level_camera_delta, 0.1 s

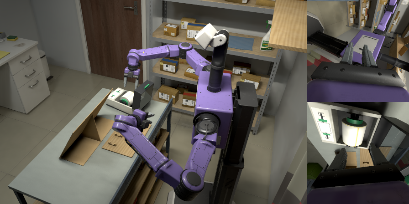R -149 1041 1527, -13 97 -18, 97 9 -23, 66. L -16 833 961, 49 47 74, 29 -88 37, 28. Base. Camera 1222, 0 61 79, 100 0 0

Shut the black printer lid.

R511466493511479502500 L500500500
